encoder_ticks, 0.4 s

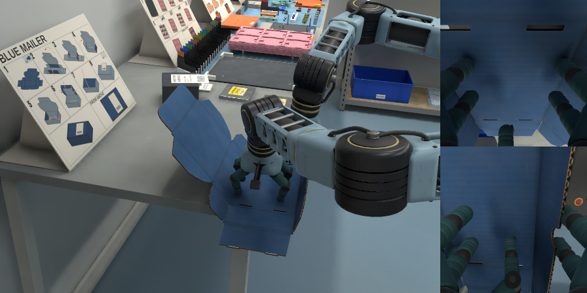R joints 95 24 -101 103 -93 81 79, 446 -42 58, 11 -3 -99, -99 -1 -11, 77, tips 19 -46 131, 19 47 131, -19 48 131, -19 -46 131. L joints 85 28 -97 87 -82 62 56, 500 14 24, 0 -37 -93, 100 1 0, 75, tips 19 46 131, 19 -45 131, -19 -46 131, -19 46 131. Torso joints 618. Base. Camera 401 902 592, 19 -86 -47, -97 -24 4
3134,2325,901,3218,985,2967,2942,77,19,-46,131,19,47,131,-19,48,131,-19,-46,131,3018,2368,943,3042,1117,2753,2687,75,19,46,131,19,-45,131,-19,-46,131,-19,46,131,618,0,0,2048

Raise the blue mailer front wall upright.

3032,2142,939,2702,1238,3152,2599,62,19,-46,131,19,43,132,-19,42,131,-19,-46,131,3008,2371,941,3041,1115,2741,2680,80,19,47,131,19,-50,131,-19,-46,131,-19,46,131,618,0,0,2048
